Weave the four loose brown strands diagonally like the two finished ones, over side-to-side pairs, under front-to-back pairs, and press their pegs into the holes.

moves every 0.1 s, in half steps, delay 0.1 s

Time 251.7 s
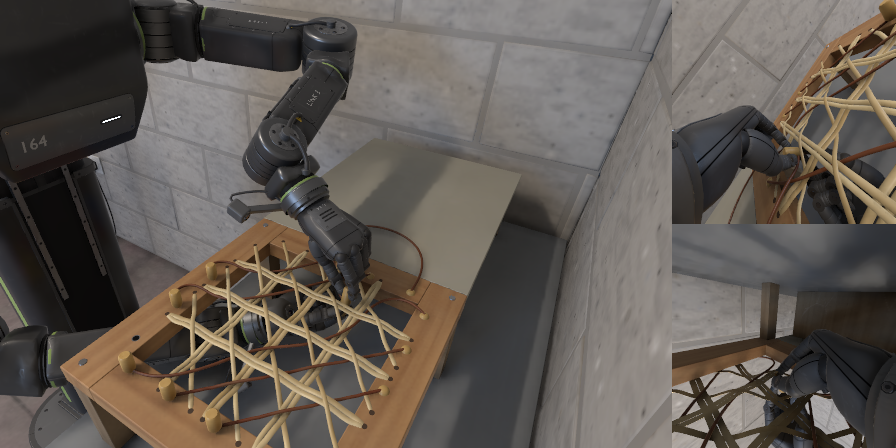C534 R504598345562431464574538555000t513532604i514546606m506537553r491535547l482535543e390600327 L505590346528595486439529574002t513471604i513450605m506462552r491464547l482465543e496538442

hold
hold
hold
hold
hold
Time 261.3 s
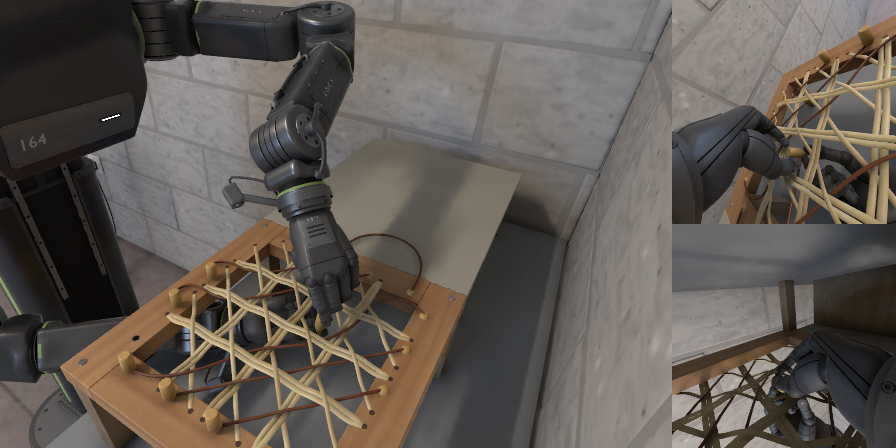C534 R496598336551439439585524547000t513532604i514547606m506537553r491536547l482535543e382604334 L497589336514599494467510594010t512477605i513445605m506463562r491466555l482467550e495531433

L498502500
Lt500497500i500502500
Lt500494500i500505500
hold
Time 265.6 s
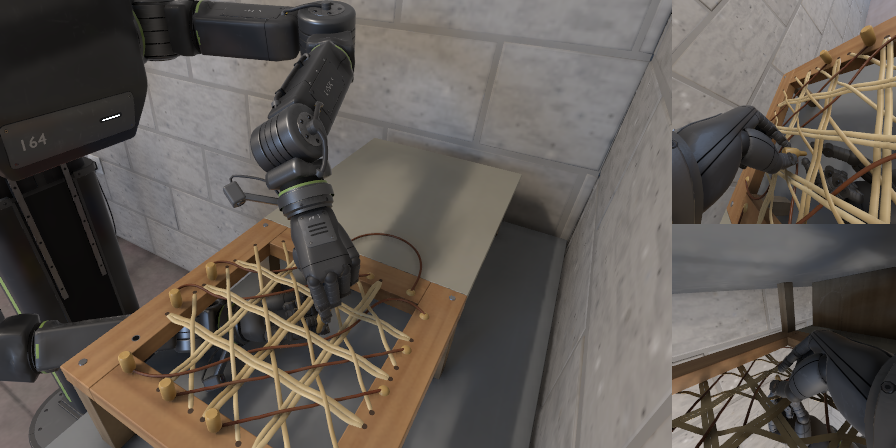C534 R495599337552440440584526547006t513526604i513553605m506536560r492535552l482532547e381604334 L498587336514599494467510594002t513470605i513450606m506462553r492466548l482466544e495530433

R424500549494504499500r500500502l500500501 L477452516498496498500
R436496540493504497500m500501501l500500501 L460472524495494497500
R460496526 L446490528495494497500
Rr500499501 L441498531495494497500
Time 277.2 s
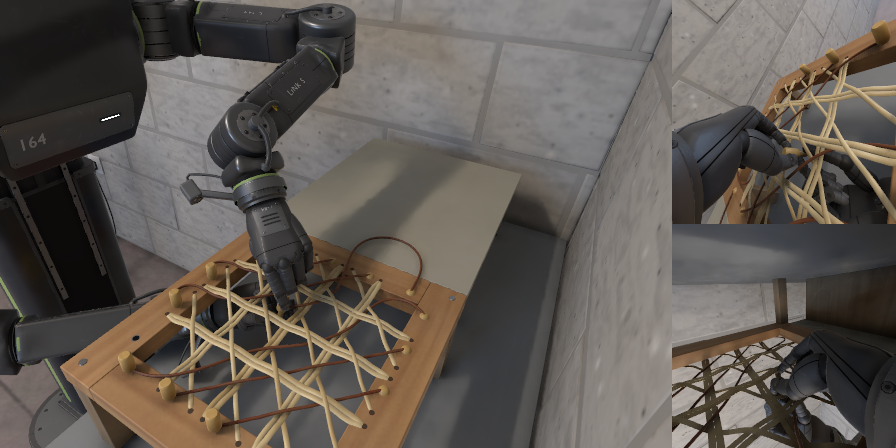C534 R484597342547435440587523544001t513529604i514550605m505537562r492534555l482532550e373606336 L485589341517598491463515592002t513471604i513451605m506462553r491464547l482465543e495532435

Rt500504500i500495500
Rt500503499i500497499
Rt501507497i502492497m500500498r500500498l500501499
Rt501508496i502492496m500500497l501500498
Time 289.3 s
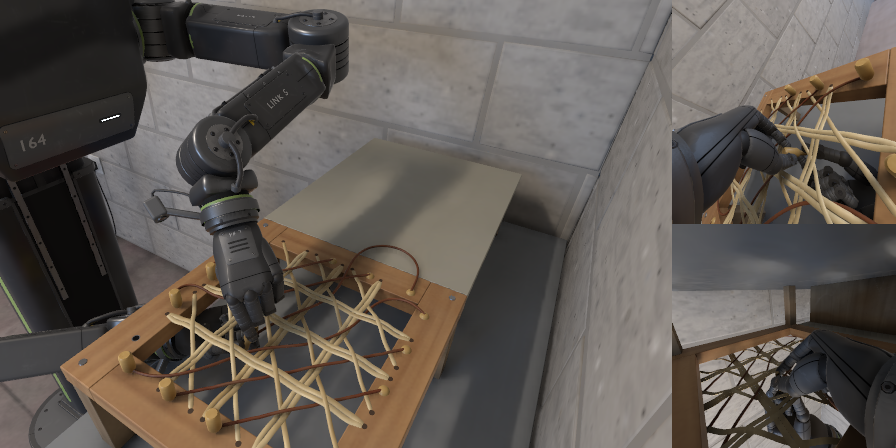C534 R475598331553437443584528547000t513531605i513548606m505538553r491536547l482535543e362603326 L477590330513599494464511593002t513471605i513450605m505462553r492464547l482465543e492532423

Rt500496500i499504500
Rt500497500m500498503r500498502l500499503
Rm500499503r500499502
Rm500500505r500498505l501498505
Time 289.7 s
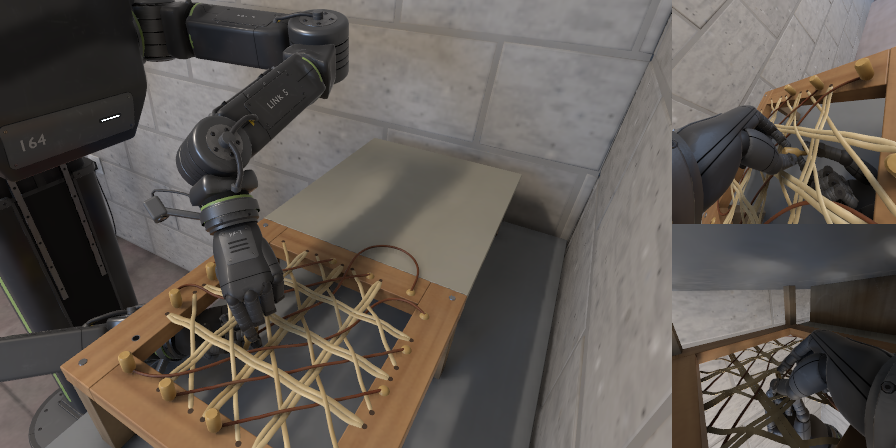C534 R475598331553437443584528547004t513527605i513551606m505538553r491536548l482535543e362603326 L477590330513599494464511593002t513471605i513450605m505462553r492464547l482465543e492532423

Rt500501500i500499500m500500503r500499503l500500503
R489508506499500504500t500498500i500501500m500498504 L501482504
R476518515498498513500m500499504r500500502l500500501 L505456505
R450524529495498515500m500499503l500500501 L504440509
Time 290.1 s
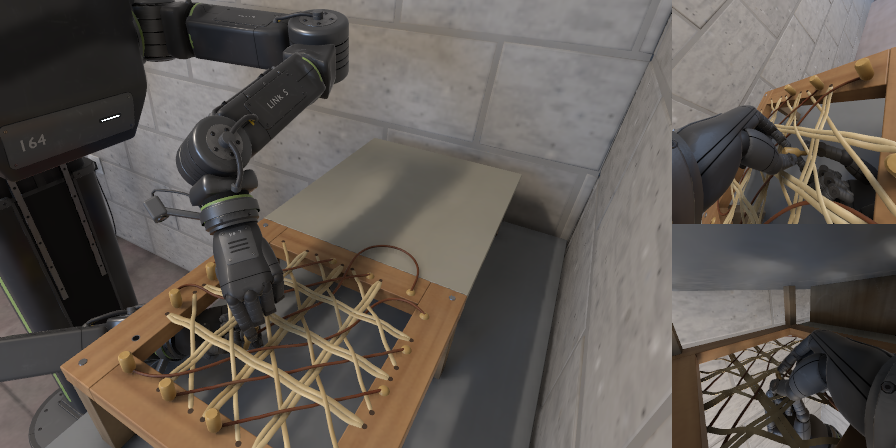C534 R475598331553438443584528547005t513527605i513552606m505536558r491534552l481534548e362603326 L477590330513599494464511593002t513471605i513450605m505462553r492464547l482465543e493532423

R423524547492498512500m500500502 L499438514498500498500
R418518550489498506500m500501501r500500502l501500501 L480454524491500498500
R430512541490498502500m500501501 L461472534485500495500e507492527
R456506526 L444490541480498493500
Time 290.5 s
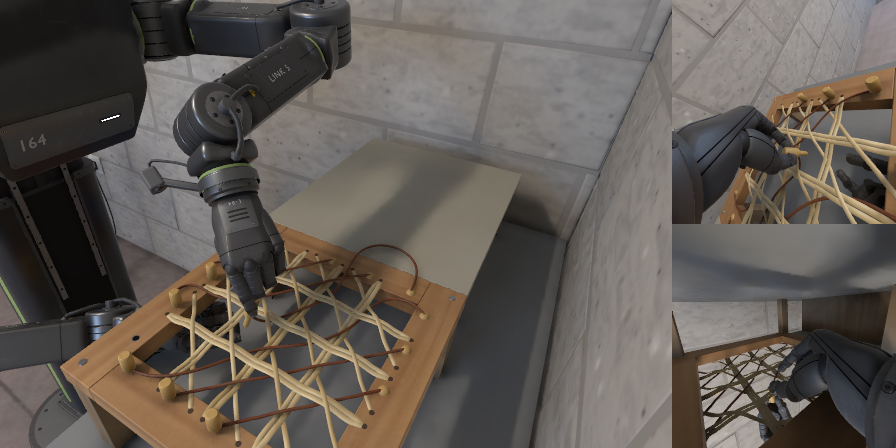C534 R465602337558439445581536547007t513525605i513553606m505536561r491534554l481534549e352602327 L477581332514599492464512592002t513471605i513450605m505462553r492464547l482465543e493527426

Rl500499501 L437498544479498494500
L445528532483498495500
L458564516
L471582499
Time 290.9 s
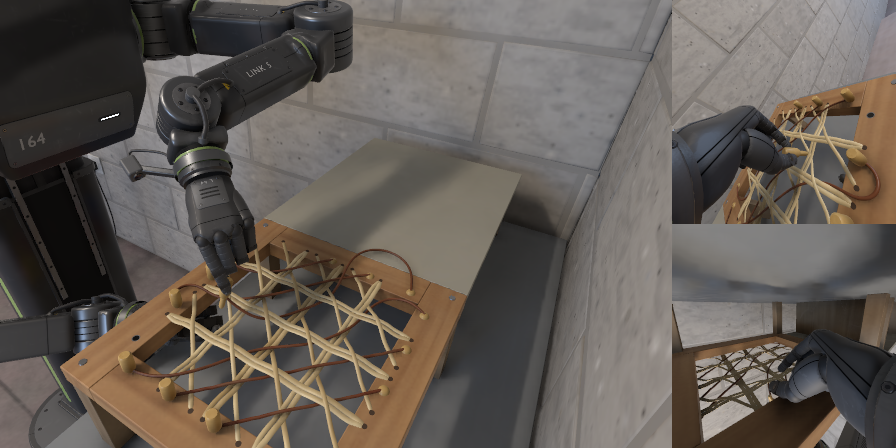C534 R460603340558438448581537546007t513525605i513553606m505536562r491534555l482533550e348600327 L468580338517597481464524590002t513471605i513450605m505462553r492464547l482465543e494530430

L480576489498500500500e490556477
L486550488e492532481
L493526493
hold
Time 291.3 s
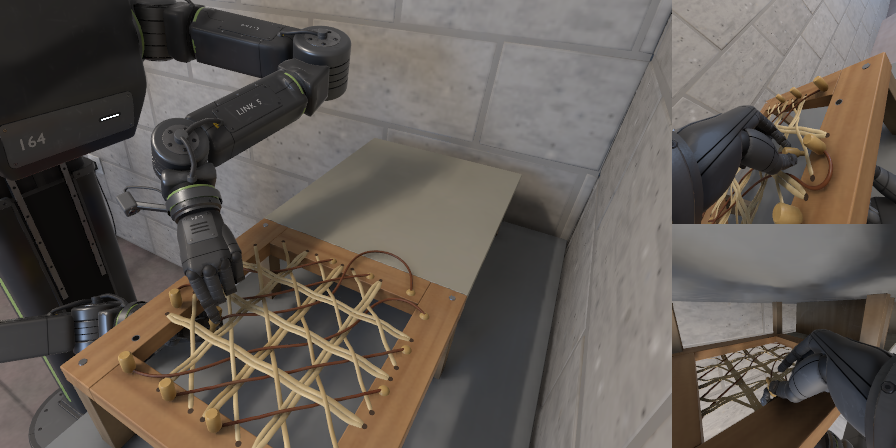C534 R460603340558438448581537546007t513525605i513553606m505536562r491534555l482533550e348600327 L465593337518596479463526589002t513471605i513450605m505462553r492464547l482465543e493540427

hold
hold
hold
R498498502 L498498502498500500500
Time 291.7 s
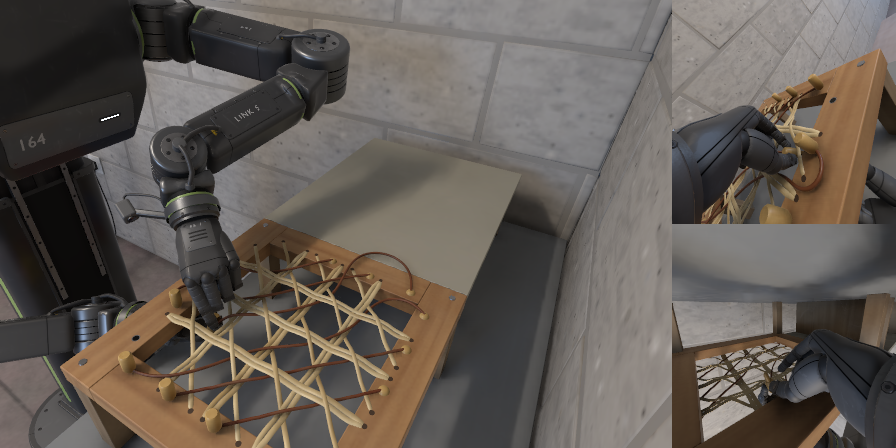C534 R460603340558438448581537546007t513525605i513553606m505536562r491534555l482533550e348600327 L464594337518596479463526589002t513471605i513450605m505462553r492464547l482465543e493540426

R498496502500500502500 L498498502496502503500
hold
hold
L498500500500500500500
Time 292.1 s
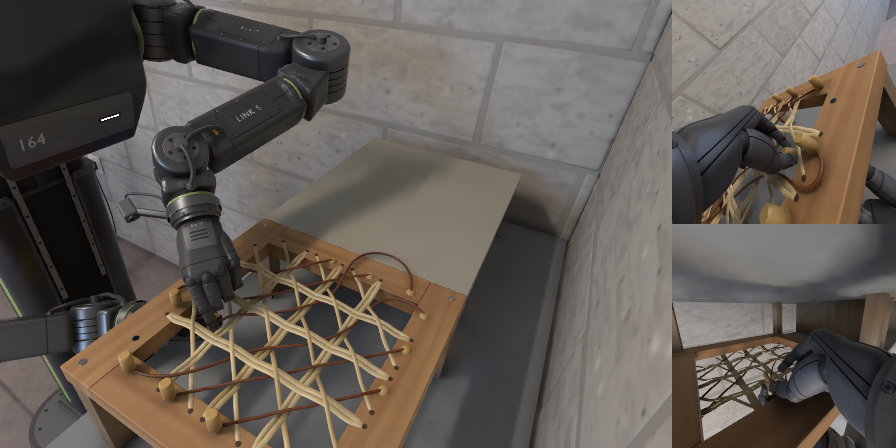C534 R460603340559439447580537546007t513525605i513553606m505536562r491534555l482533550e348600328 L464594337516596478464527589002t513471605i513450605m505462553r492464547l482465543e493541427

L498500500
hold
hold
hold
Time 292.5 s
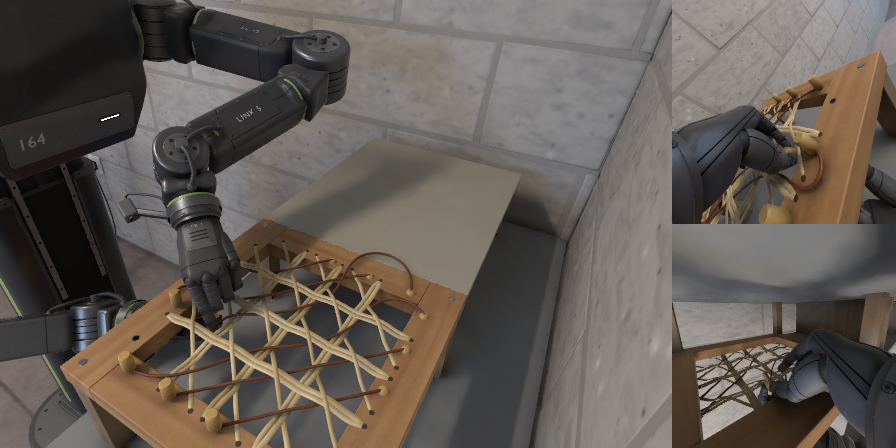C534 R460603340559439447580538546007t513525605i513553606m505536562r491534555l482533550e348600328 L464594337516596478464527589002t513471605i513450605m505462553r492464547l482465543e493541427

hold
hold
hold
hold
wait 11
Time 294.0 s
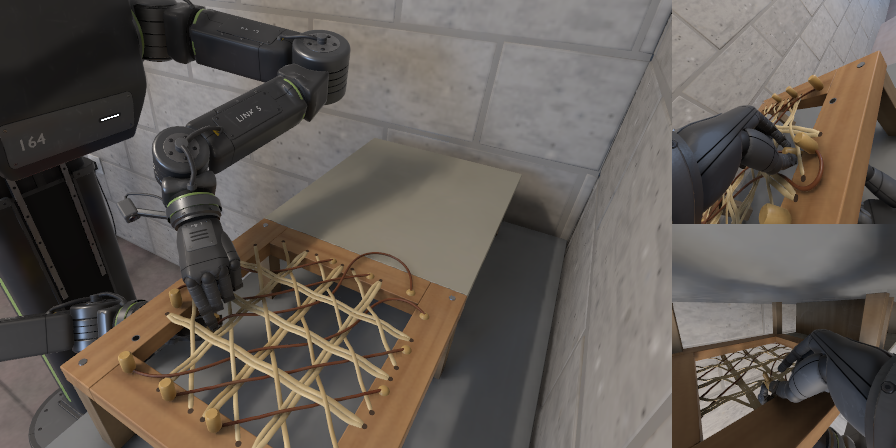C534 R460603340559439447580538546007t513525605i513553606m505536562r491534555l482533550e348600328 L464594337516596478464527589002t513471605i513450605m505462553r492464547l482465543e493541427

hold
hold
hold
hold
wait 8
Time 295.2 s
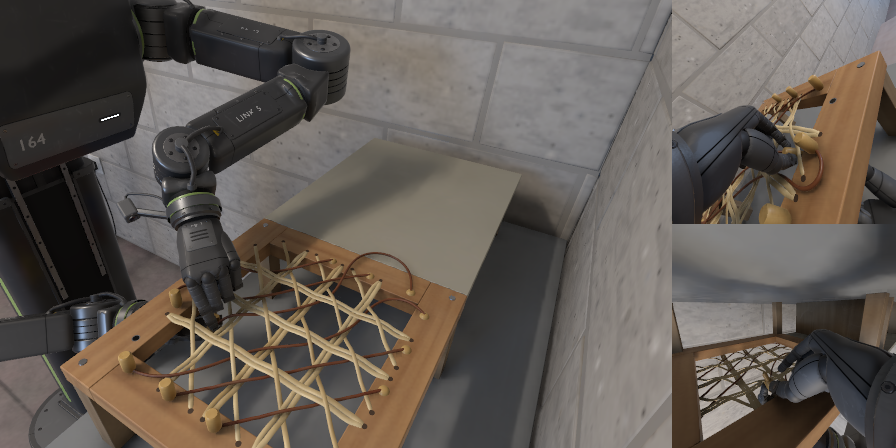C534 R460603340559439447580538546007t513525605i513553606m505536562r491534555l482533550e348600328 L464594337516596478464527589002t513471605i513450605m505462553r492464547l482465543e493541427

hold
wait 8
R505496493500500498500
R510494486499500496500 Lt502490497
R513492481499500494500
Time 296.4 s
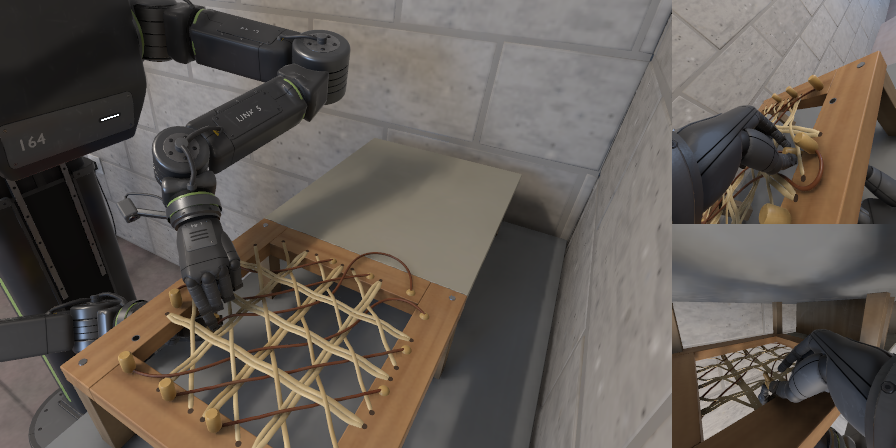C534 R460603339559438447581537546007t513525605i513553606m505536562r491534555l482533550e348600327 L464594337516596478464527589002t513471605i513450605m505462553r492464547l482465543e493541427

R511490482
R508492488
hold
hold
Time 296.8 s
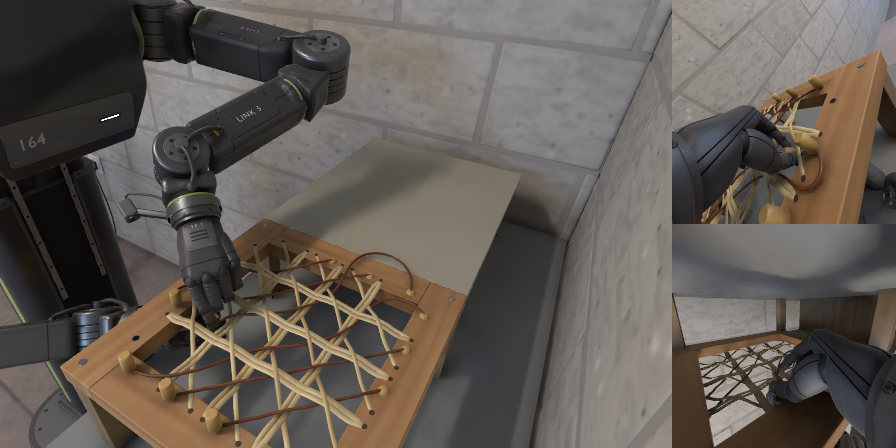C534 R462602337557437448581536546007t513525605i513553606m505536562r491534555l482533550e350600326 L464594337516596478464527589002t513471605i513450605m505462553r492464547l482465543e493541427

hold
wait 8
Lt500490497i502510497
hold
hold
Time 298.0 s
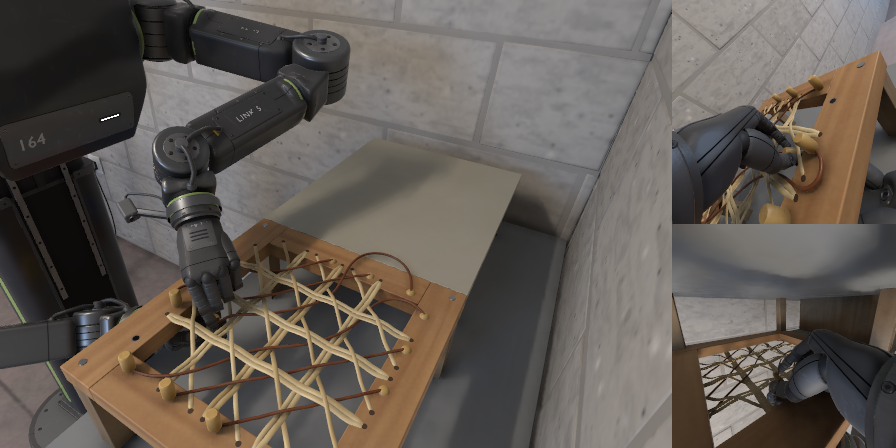C534 R462602336557437448581536546007t513525605i513553606m505536562r491534555l482533550e350600325 L464594337516596478464527589002t514471605i513450605m505462553r492464547l482465543e493541427

hold
hold
hold
hold
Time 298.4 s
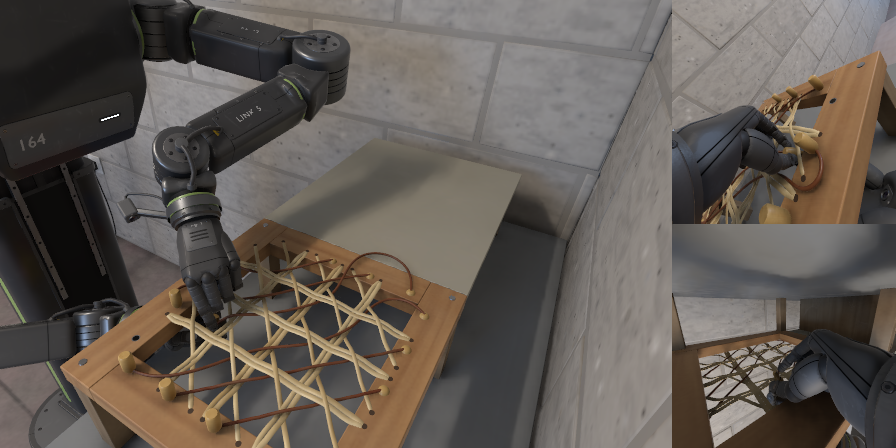C534 R462602336557437448581536546007t513525605i513553606m505536562r491534555l482533550e350600325 L464594337516596478464527589002t513471605i514450606m505462553r492464547l482465543e493541427

R500500498
Rt500504500i501495500
R501500496t500506500i501493500
Rt500506500i501492500
R500498500t500506500i501492499
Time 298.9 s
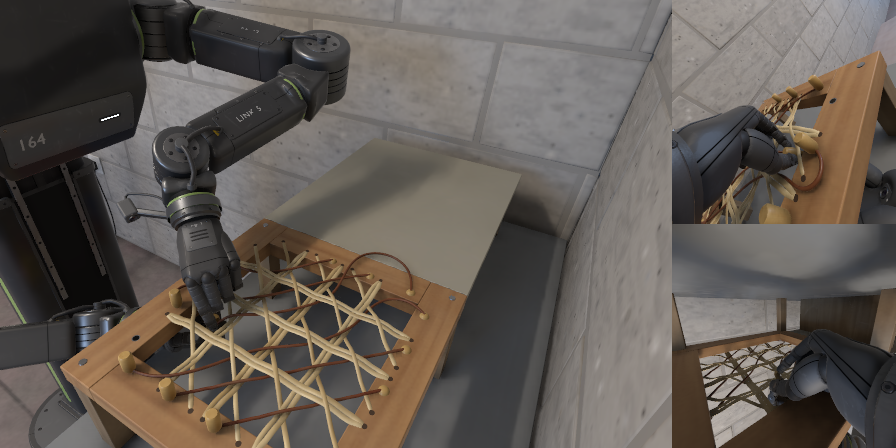C534 R462602336557437448581536546002t513528605i513550606m505536562r491534555l482533550e350600325 L464594337516596478464527589002t513471605i514450606m505462553r492464547l482465543e493541427

Rt500506500
R498498502t500504498i500494498
Rt501509496i501491497m500500498r500500498l501501498
Rt501510495i502490496m500500497
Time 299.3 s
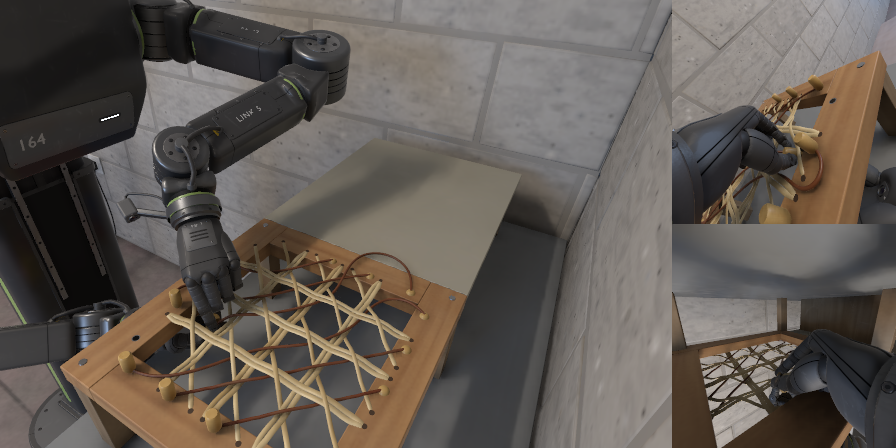C534 R463602336557437448581536546000t513531606i514545606m505536562r491534555l482533550e351600325 L464594337516596478464527589002t512471605i514450606m505462553r492464547l482465543e493541427

Rt501511496r500500497
Rt500505499i501494498m500500497l500500498 Lt504490497
Rt500502500i500498499r500500498
Rm500500498r500501498l500500498
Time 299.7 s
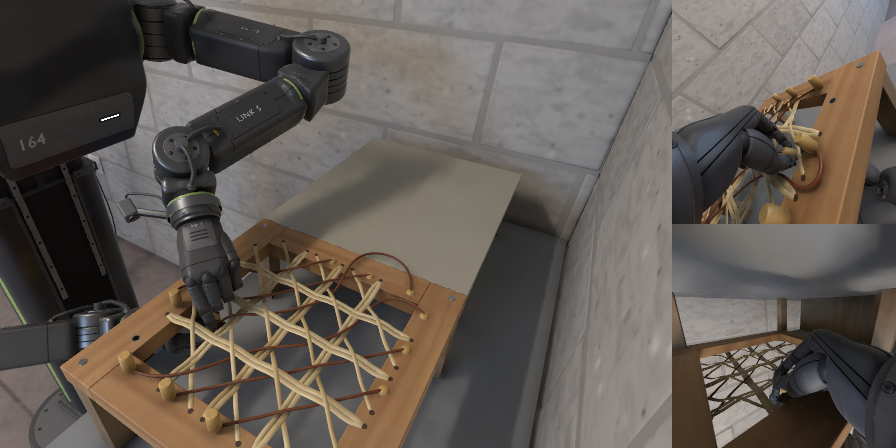C534 R463602336557437448581536546000t513534603i515541605m505537559r491534552l482534548e351600325 L464594337516596478464526589002t510471605i514450606m505462553r492464547l482465543e493541427

hold
hold
hold
hold
Lt505489497i501509497
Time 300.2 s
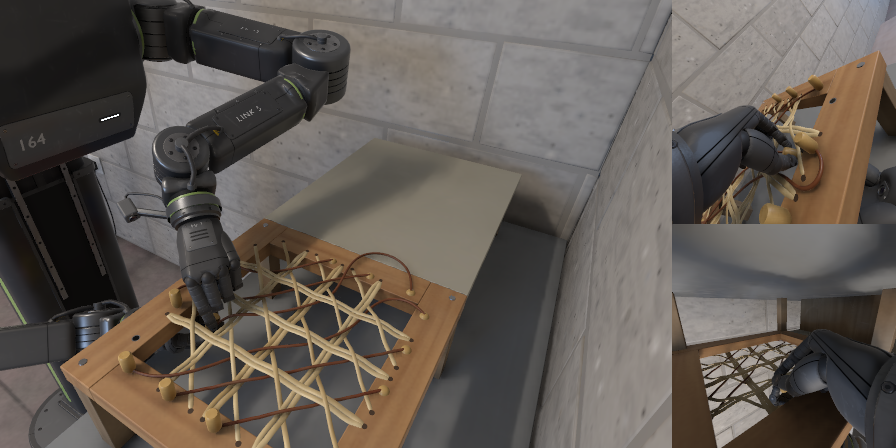C534 R463602336557437448581536546000t513533604i515540604m505537557r492535551l482534546e351600325 L464594337516596478464526589003t511472605i514450606m505462553r492464547l482465543e493541427

hold
hold
hold
hold
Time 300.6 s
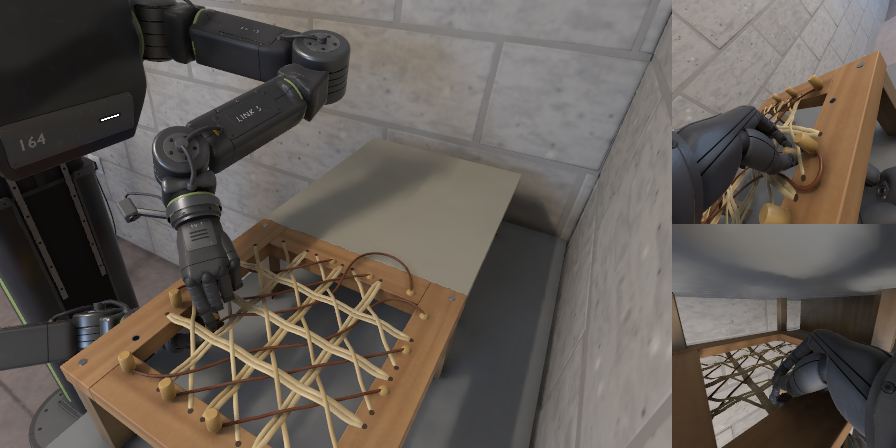C534 R463602336557437448581536546000t513533604i515541604m505537557r492535551l482534546e351600325 L464594337516596478464526589003t513472605i514450606m505462553r492464547l482465543e493541427

hold
hold
hold
hold
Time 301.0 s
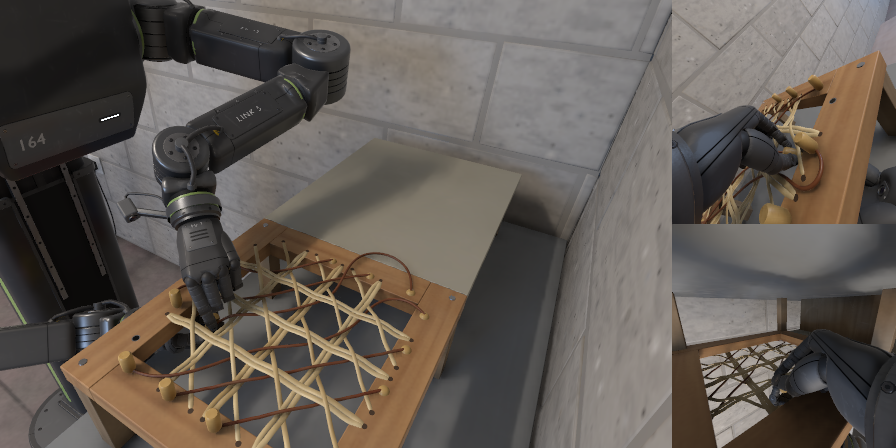C534 R463602336557437448581536546000t513533604i515541604m505537557r492535551l482534546e351600325 L464594337516596478464526589003t514472605i514450606m505462553r492464547l482465543e493541427

hold
hold
hold
hold
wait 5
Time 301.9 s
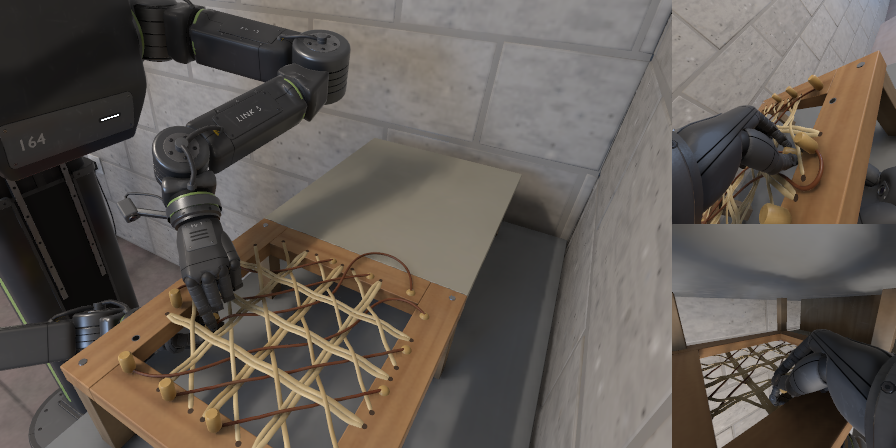C534 R463602336557437448581536546000t513533604i515541604m505537557r492535551l482534546e351600325 L464594337516596478464526589003t514472605i514450606m505462553r492464547l482465543e493541427

hold
hold
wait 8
Lt501488496
hold
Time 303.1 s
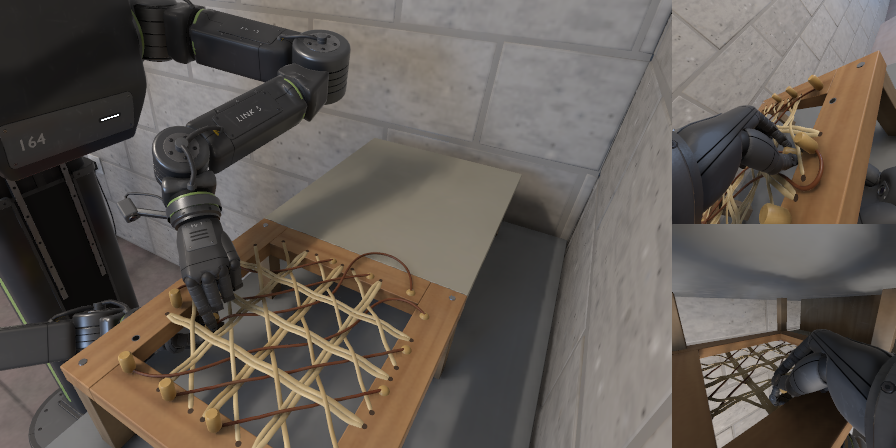C534 R463602336557437448581536546000t513533604i515541604m505537557r492535551l482534546e351600325 L464594337516596478464526589003t514472605i514450606m505462553r492464547l482465543e493541427

hold
hold
hold
hold
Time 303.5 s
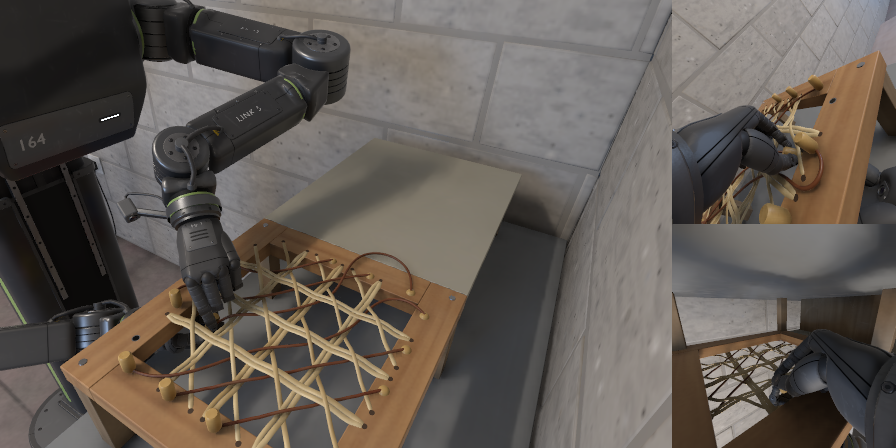C534 R463602336557437448581536546000t513533604i515541604m505537557r492535551l482534546e351600325 L464594337516596478464526589003t513472605i514450606m505462553r492464547l482465543e493541427

hold
hold
hold
hold
hold
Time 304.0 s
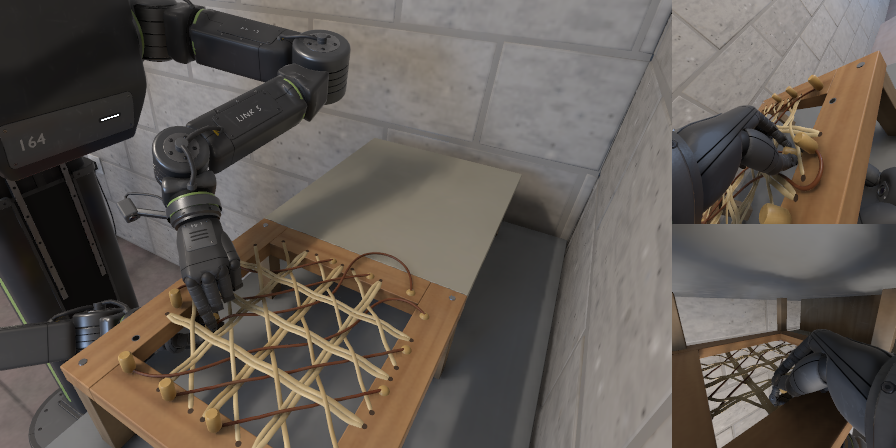C534 R463602336557437448581536546000t513533604i515541604m505537557r492535551l482534546e351600325 L464594337516596478464526589003t513472605i514450606m505462553r492464547l482465543e493541427

hold
hold
hold
hold
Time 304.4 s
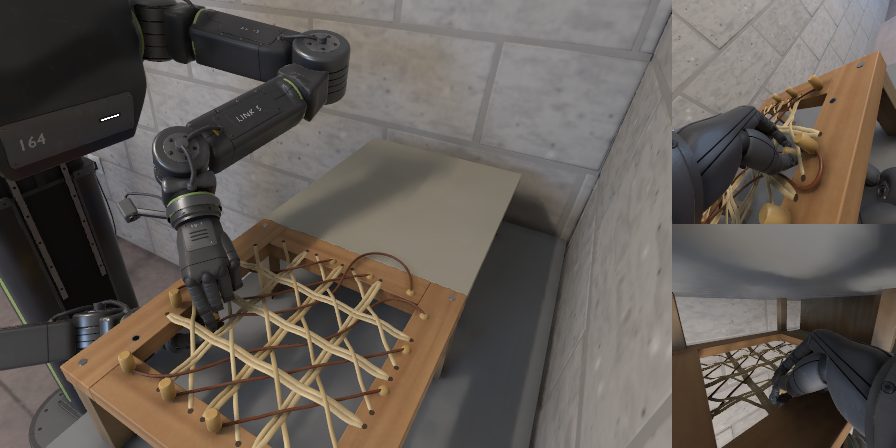C534 R463602336557437448581536546000t513533604i515541604m505537557r492535551l482534546e351600325 L464594337516596478464526589003t513472605i514450606m505462553r492464547l482465543e493541427

hold
hold
hold
hold
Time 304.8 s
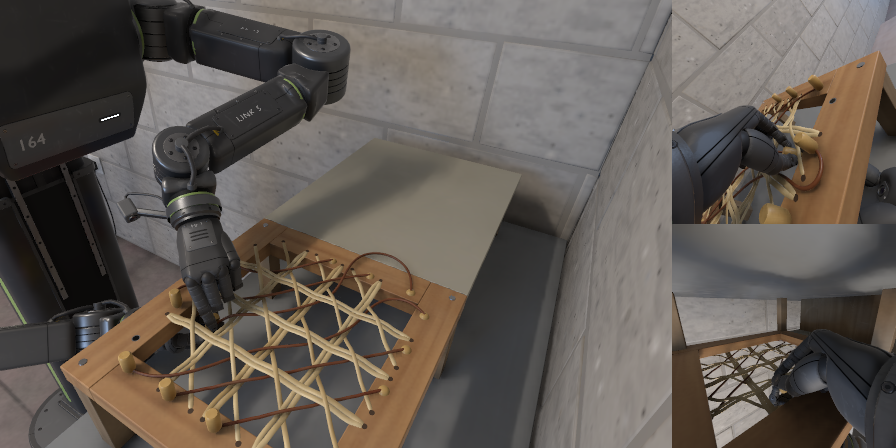C534 R463602336557437448581536546000t513533604i515541604m505537557r492535551l482534546e351600325 L464594337516596478464526589003t513472605i514450606m505462553r492464547l482465543e493541427

hold
hold
hold
hold
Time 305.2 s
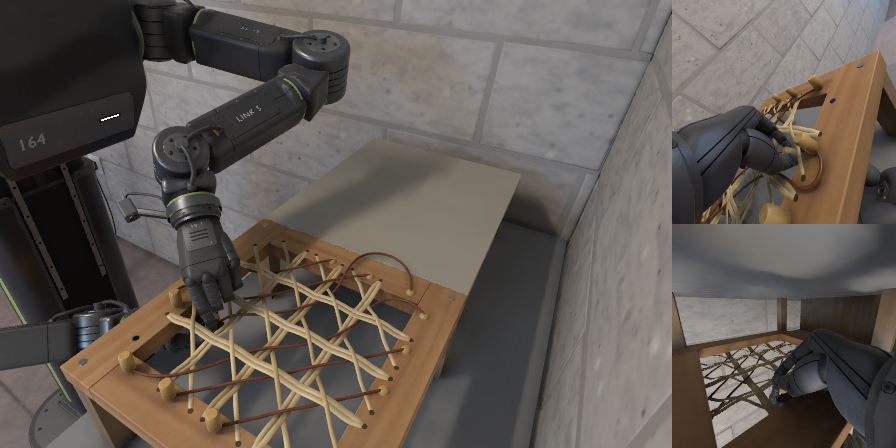C534 R463602336557437448581536546000t513533604i515541604m505537557r492535551l482534546e351600325 L464594337516596478464526589003t513472605i514450606m505462553r492464547l482465543e493541427

hold
hold
Lt503489497
hold
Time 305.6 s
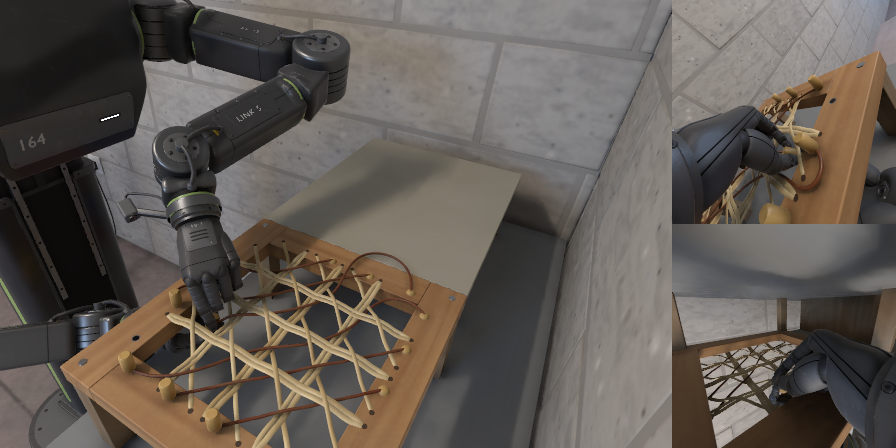C534 R463602336557437448581536546000t513533604i515541604m505537557r492535551l482534546e351600325 L464594337516596478464526589003t513472605i514450606m505462553r492464547l482465543e493541427

hold
hold
hold
hold
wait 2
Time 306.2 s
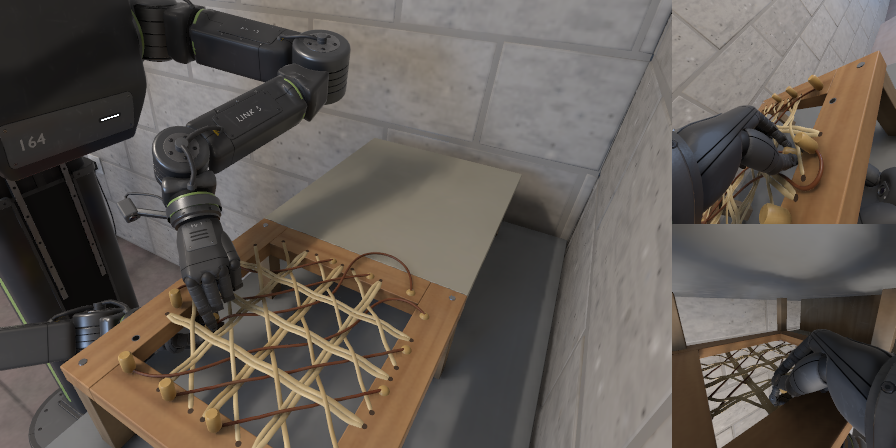C534 R463602336557437448581536546000t513533604i515541604m505537557r492535551l482534546e351600325 L464594337516596478464526589003t514472605i514450606m505462553r492464547l482465543e493541427

hold
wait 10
Rt500502499i499500500m500500502r500500502l500500501
Rt499500500i499503501m500500504
Rt499496500i499507501m500500504r500500503l500500501
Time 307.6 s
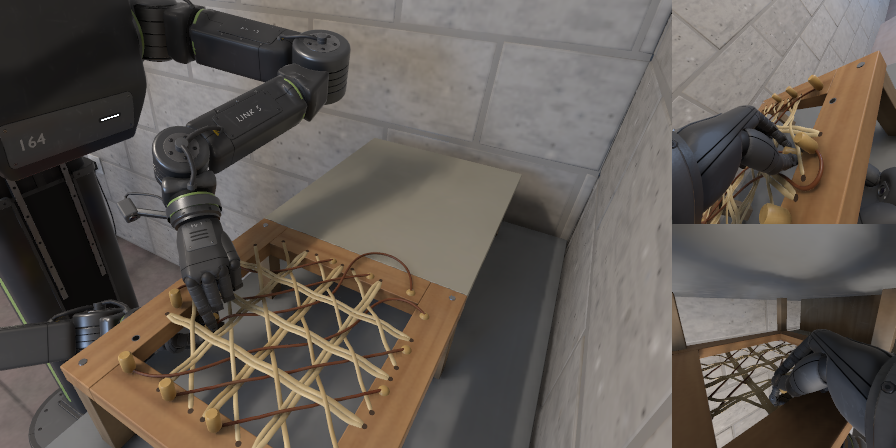C534 R463602336557437448581536546000t513533604i514542605m505536558r492535551l482534546e351600325 L464594337516596478464526589003t514472605i514450606m505462553r492464547l482465543e493541427

Rt499494500i499508500l500500501
Rt499491500i499510500l500500501
Rt500494500m500500501r500500501l500500501
Rt500498500i499504500r500500501l500500501 Lt500489497
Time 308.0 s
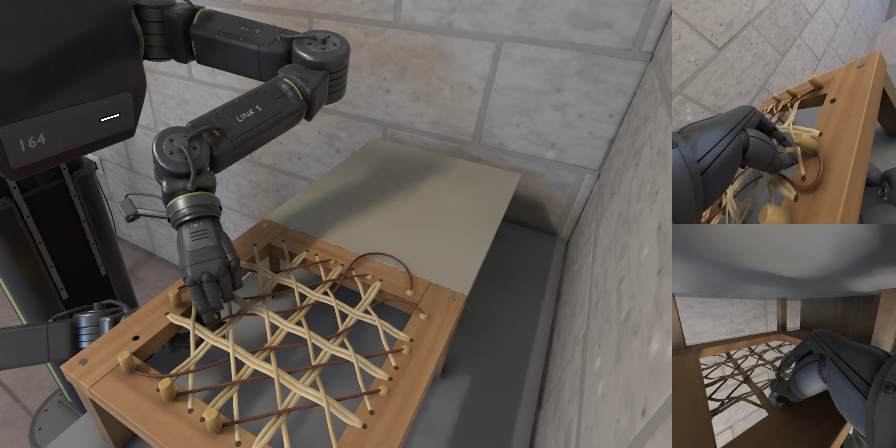C534 R463602336557437448581536546006t512525604i513552605m505537561r492535554l481534548e351600325 L464594337516596478464527589002t515471605i514450606m505462553r492464547l482465543e493541427

Rl501500501
R496500503i500499500l501500501
R494500509r500499501
R490502514l500500501
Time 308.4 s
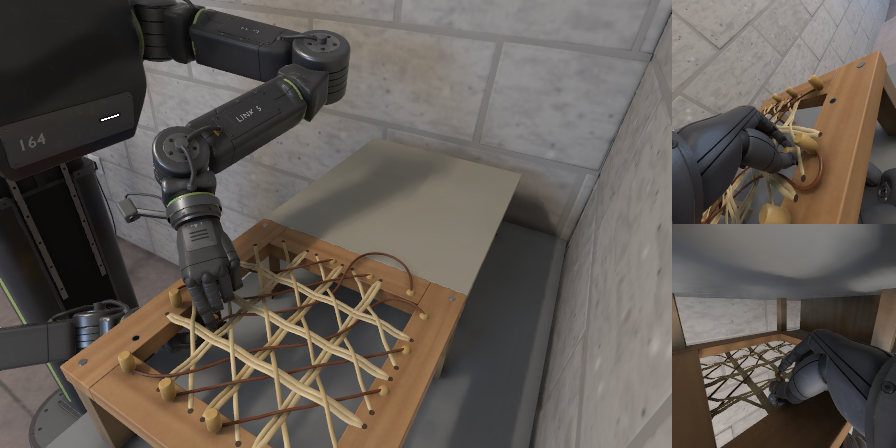C534 R462602336557437448581536546007t513525604i513553605m506537562r492535555l482533549e350600325 L464594337516596478464527589002t515471605i514450606m505462553r492464547l482465543e493541427

R492502514
Lt499490497
hold
hold
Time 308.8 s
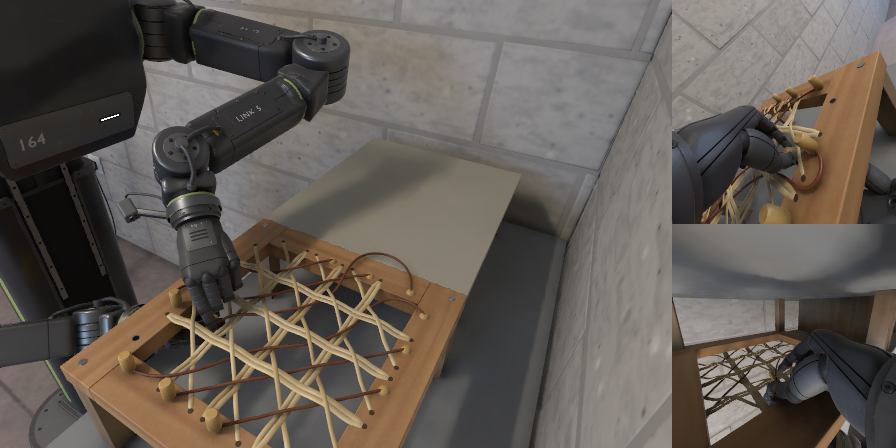C534 R461602338557437448581536546007t513525604i513553605m506537562r492534556l482533549e350600326 L464594337516596478464527589002t514471605i514450606m505462553r492464547l482465543e493541427

R498498500
hold
hold
hold
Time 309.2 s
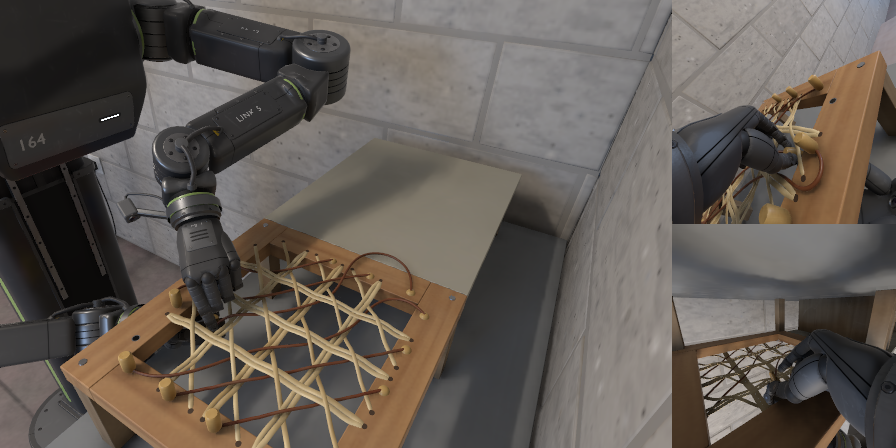C534 R461602338557437448581536546007t513525604i513553605m506537562r492534556l482533550e350600326 L464594337516596478464527589002t513471605i514450606m505462553r492464547l482465543e493541427

hold
R501498494
R504496489
R506496489
hold
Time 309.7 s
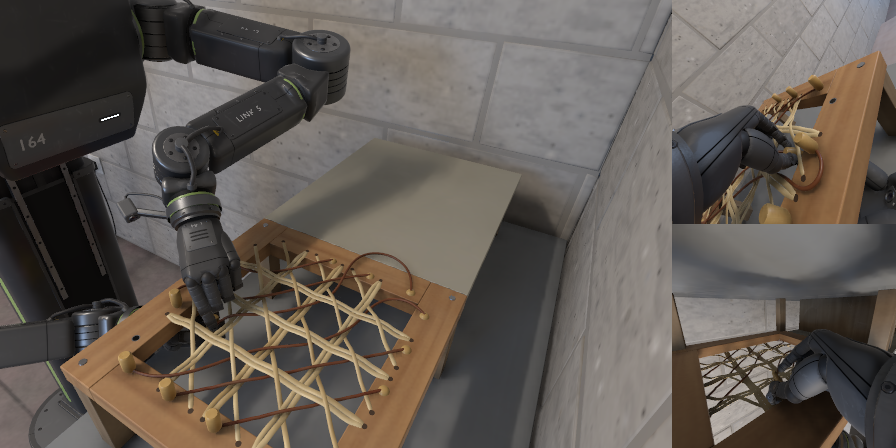C534 R462602336557437448581536546007t513525604i513553605m506537562r492534556l482533550e350600325 L464594337516596478464527589002t513471605i514450606m505462553r492464547l482465543e493541427

hold
hold
hold
hold
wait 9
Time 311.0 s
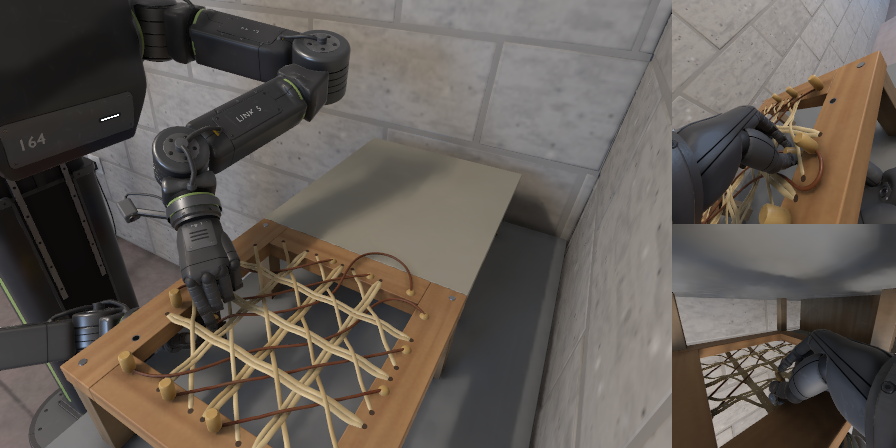C534 R462602336557437448581536546007t513525604i513553605m506537562r492534556l482533550e350600325 L464594337516596478464527589002t513471605i514450606m505462553r492464547l482465543e493541427

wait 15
Lt502489496
hold
hold
hold
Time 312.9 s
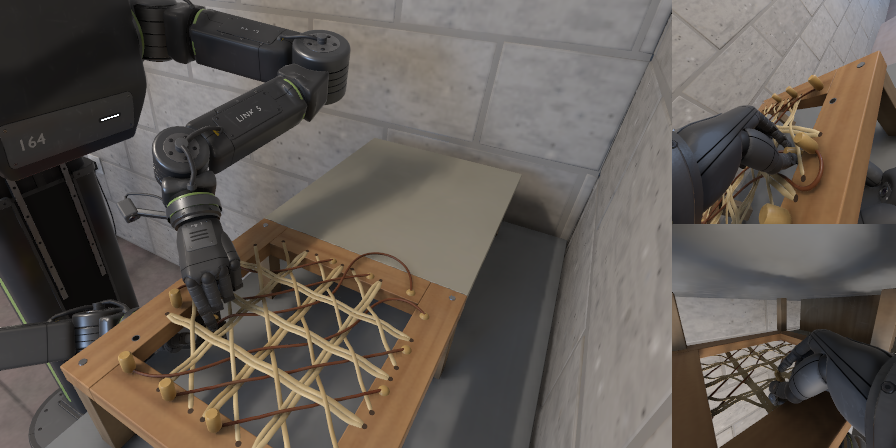C534 R462602336557437448581536546007t513525604i513553605m506537562r492534556l482533550e350600325 L464594337516596478464527589002t514471605i514450606m505462553r492464547l482465543e493541427

hold
hold
Lt500490497
Rt500501500i500499500l500499501
Rt500505500i500495500
